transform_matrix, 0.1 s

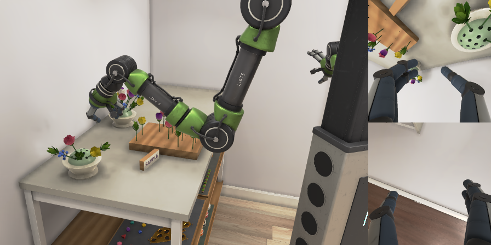R 537 -380 1162, 94 -25 -22, 29 31 90, 126, tips 0 -75 146, 12 74 147, -12 74 147. L 406 603 1054, 59 -10 -80, -14 96 -22, 46, tips 0 32 146, 12 -31 146, -12 -31 146. Base. Camera -649 676 1471, 87 -30 -39, -31 -95 3
right matrix: 0.161 0.293 0.942 0.537 0.916 0.310 -0.253 -0.380 -0.367 0.904 -0.219 1.162; gripper: 0.126; thumb: 0.000 -0.075 0.146; index: 0.012 0.074 0.147; middle: -0.012 0.074 0.147
left matrix: -0.796 -0.137 0.589 0.406 -0.242 0.965 -0.102 0.603 -0.554 -0.224 -0.801 1.054; gripper: 0.046; thumb: 0.000 0.032 0.146; index: 0.012 -0.031 0.146; middle: -0.012 -0.031 0.146
base: 0.000 0.000 0.000

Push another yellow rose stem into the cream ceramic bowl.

right matrix: 0.160 0.292 0.943 0.537 0.917 0.310 -0.252 -0.380 -0.366 0.905 -0.218 1.162
left matrix: -0.798 -0.102 0.594 0.445 -0.111 0.994 0.021 0.547 -0.592 -0.049 -0.804 1.044; thumb: 0.000 0.033 0.146; index: 0.012 -0.032 0.146
